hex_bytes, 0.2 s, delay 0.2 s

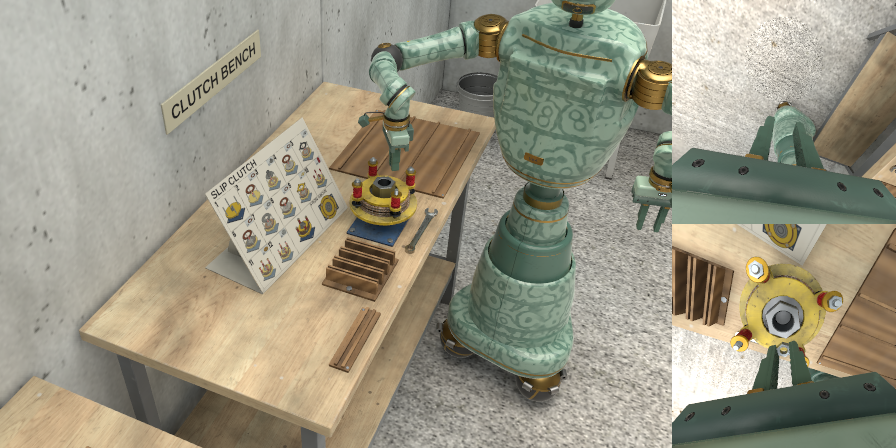R 152 1082 1587, 1 100 1, -16 -1 99, 16. L 732 1057 1289, 0 100 0, -97 0 24, 27. Base. Camera 1273, 0 63 78, 100 1 0

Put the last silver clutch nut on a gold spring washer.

82F6E68237FD803742FFE800800800800800800C03800800800
